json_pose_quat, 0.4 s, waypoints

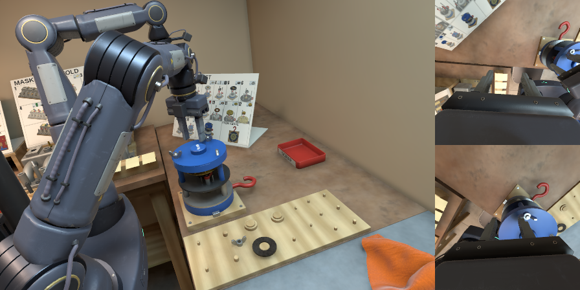R 387 158 202, 0 0 -100, 70 -71 0, 46. L 372 346 312, 0 0 -100, 0 -100 0, 62. Base. Camera 300 -563 525, 18 87 -45, 95 -28 -16
{"right": {"position": [0.387, 0.158, 0.202], "rotation": [0.002, 0.925, 0.379, 0.000], "gripper": 0.046}, "left": {"position": [0.372, 0.346, 0.312], "rotation": [0.001, -1.000, 0.000, 0.001], "gripper": 0.062}, "base": [0.000, 0.000, 0.000]}

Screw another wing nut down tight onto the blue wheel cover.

{"right": {"position": [0.422, 0.156, 0.202], "rotation": [-0.002, 0.925, 0.380, 0.000], "gripper": 0.047}, "left": {"rotation": [0.000, -1.000, 0.000, 0.000]}}
